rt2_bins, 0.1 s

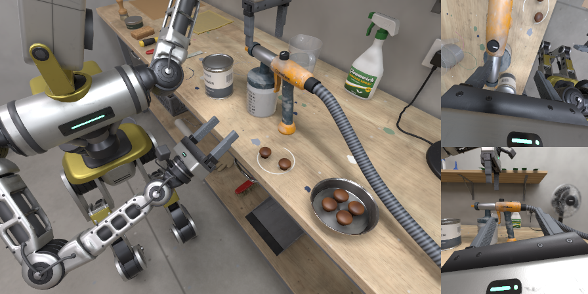R 282 256 1045, -5 91 41, 97 -5 24, 81. L 177 463 1171, 2 0 -100, -2 -100 0, 86. Camera 654 22 1457, -58 35 -73, 56 83 -4

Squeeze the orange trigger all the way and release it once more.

1 128 128 128 128 128 128 68 128 128 128 128 128 128 56
